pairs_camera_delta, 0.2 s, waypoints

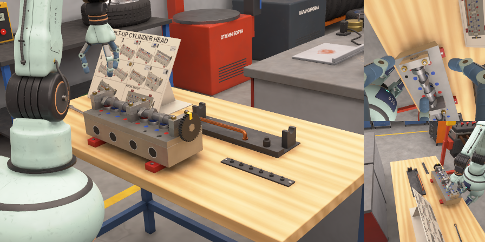R -253 -172 1596, 6 92 38, 100 -3 -8, 91, tips 0 -59 147, 43 25 146, -45 26 147. Base. Camera 655, -6 -92 -38

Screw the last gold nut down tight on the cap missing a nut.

position x=+0 y=+4 z=+1 rotation rx=-1.8 ry=-25.8 rz=-10.6 grip=-20 thumb thumb_x=+0 thumb_y=+9 thumb_z=+0 index index_x=-11 index_y=-6 index_z=-7 middle middle_x=+10 middle_y=-6 middle_z=-5 | base forward=+0 left=+0 turn_left=+0.0
